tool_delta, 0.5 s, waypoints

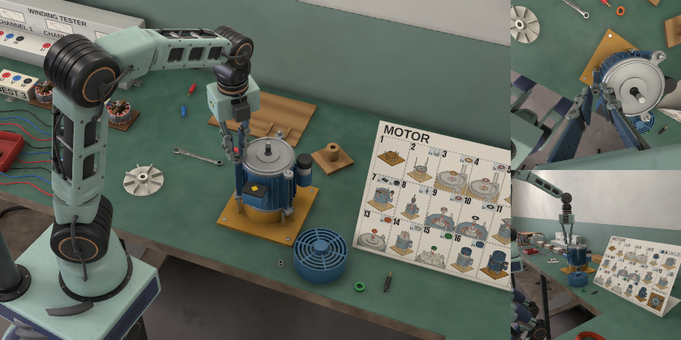R -66 1150 1149, 0 100 0, 91 0 41, 16. Camera 1358, -2 73 69, 100 2 0

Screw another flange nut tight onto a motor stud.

R501500499500500405484
